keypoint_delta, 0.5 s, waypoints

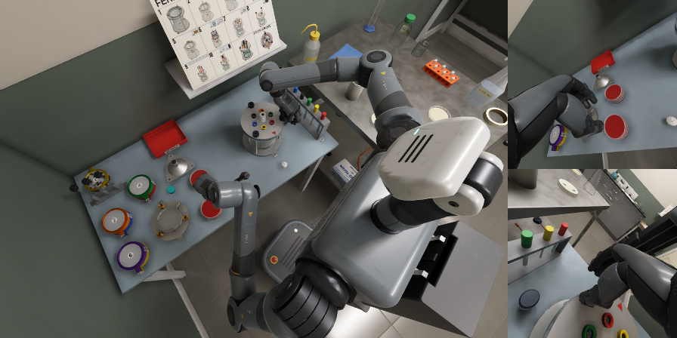R 136 861 627, -1 100 0, 78 1 -62, 46, tips 18 14 123, 26 77 125, 6 77 125, -13 40 67. L -164 798 265, -1 100 -1, 79 1 -61, 37, tips 17 -20 124, 26 -73 125, 6 -73 125, -13 -40 66. Base. Camera 1043, -2 92 40, 100 2 0

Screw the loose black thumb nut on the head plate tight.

R473499495531500468470500535t499505500i499491499m500492500r500500500 L498501498503499497496499502t500500500i500500500m500500500r500500500 B500500500
